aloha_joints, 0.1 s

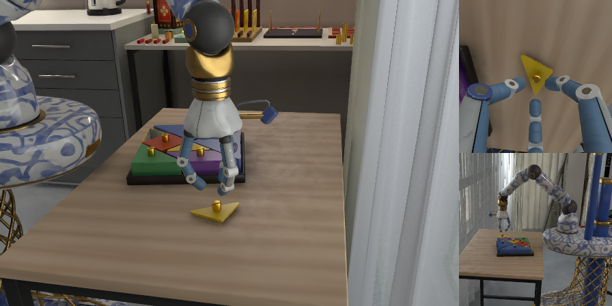R joints -14 44 -37 100 34 49 69, 526 -104 65, -1 0 -100, -31 -95 0, 32, tips 0 -24 146, 20 12 146, -21 12 146. Torso joints 487. Base. Camera 698 -759 409, -20 90 -40, 98 20 -3
[-0.251, 0.763, -0.647, 1.745, 0.590, 0.848, 1.212, 0.22, 0.000, -0.024, 0.146, 0.020, 0.012, 0.146, -0.021, 0.012, 0.146, 0.487, 0.000, 0.000, 0.000]

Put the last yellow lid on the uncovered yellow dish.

[-0.250, 0.765, -0.643, 1.748, 0.594, 0.837, 1.210, 0.23, 0.000, -0.024, 0.146, 0.020, 0.012, 0.146, -0.022, 0.012, 0.146, 0.487, 0.000, 0.000, 0.000]
